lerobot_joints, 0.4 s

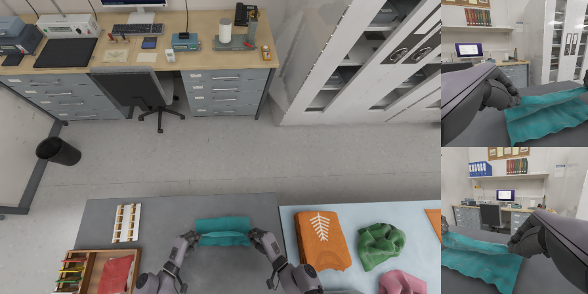R joints -47 12 103 126 -30 -91, 170 -128 882, 32 64 -70, 91 -1 41, 0, tips 14 40 125, 20 48 125, 5 48 125, -12 43 56, -28 40 51. L joints -48 5 104 120 -30 -91, 169 96 882, 35 -62 -70, -91 -5 -41, 0, tips 13 -42 125, 21 -49 125, 5 -49 126, -12 -43 55, -28 -40 51. Torso joints 641. Base. Camera 220 -2 1732, 41 -1 -91, -3 -100 0
{"right_j1.pos": -47.5, "right_j2.pos": 12.3, "right_j3.pos": 102.9, "right_j4.pos": 125.7, "right_j5.pos": -30.2, "right_j6.pos": -90.6, "right_grip.pos": 0, "right_thumb_x.pos": 13.9, "right_thumb_y.pos": 40.0, "right_thumb_z.pos": 125.2, "right_index_x.pos": 20.5, "right_index_y.pos": 48.0, "right_index_z.pos": 124.9, "right_middle_x.pos": 5.0, "right_middle_y.pos": 47.9, "right_middle_z.pos": 125.0, "right_ring_x.pos": -11.8, "right_ring_y.pos": 43.0, "right_ring_z.pos": 55.7, "right_little_x.pos": -27.7, "right_little_y.pos": 40.2, "right_little_z.pos": 51.2, "left_j1.pos": -48.4, "left_j2.pos": 5.2, "left_j3.pos": 104.1, "left_j4.pos": 119.9, "left_j5.pos": -29.6, "left_j6.pos": -90.8, "left_grip.pos": 0, "left_thumb_x.pos": 13.5, "left_thumb_y.pos": -41.7, "left_thumb_z.pos": 124.9, "left_index_x.pos": 20.5, "left_index_y.pos": -48.5, "left_index_z.pos": 124.8, "left_middle_x.pos": 5.0, "left_middle_y.pos": -49.0, "left_middle_z.pos": 126.3, "left_ring_x.pos": -11.8, "left_ring_y.pos": -42.8, "left_ring_z.pos": 55.4, "left_little_x.pos": -27.7, "left_little_y.pos": -40.2, "left_little_z.pos": 51.1, "t1.pos": 641.3, "forward.pos": 0.0, "left.pos": 0.0, "turn_left.pos": 0.0}

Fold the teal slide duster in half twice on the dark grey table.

{"right_j1.pos": -45.0, "right_j2.pos": 12.4, "right_j3.pos": 91.4, "right_j4.pos": 142.4, "right_j5.pos": -39.8, "right_j6.pos": -111.7, "right_grip.pos": 0, "right_thumb_x.pos": 18.0, "right_thumb_y.pos": 64.3, "right_thumb_z.pos": 115.1, "right_index_x.pos": 19.8, "right_index_y.pos": 37.6, "right_index_z.pos": 119.9, "right_middle_x.pos": 5.0, "right_middle_y.pos": 38.2, "right_middle_z.pos": 119.5, "right_ring_x.pos": -11.6, "right_ring_y.pos": 42.7, "right_ring_z.pos": 56.1, "right_little_x.pos": -27.5, "right_little_y.pos": 40.3, "right_little_z.pos": 51.1, "left_j1.pos": -45.6, "left_j2.pos": 6.7, "left_j3.pos": 92.3, "left_j4.pos": 139.2, "left_j5.pos": -38.7, "left_j6.pos": -113.6, "left_grip.pos": 1, "left_thumb_x.pos": 17.3, "left_thumb_y.pos": -64.9, "left_thumb_z.pos": 115.0, "left_index_x.pos": 19.6, "left_index_y.pos": -38.9, "left_index_z.pos": 120.7, "left_middle_x.pos": 5.0, "left_middle_y.pos": -37.0, "left_middle_z.pos": 119.5, "left_ring_x.pos": -11.5, "left_ring_y.pos": -42.0, "left_ring_z.pos": 56.1, "left_little_x.pos": -27.5, "left_little_y.pos": -40.3, "left_little_z.pos": 51.0, "t1.pos": 641.2, "forward.pos": 0.1, "left.pos": 0.2, "turn_left.pos": 0.0}
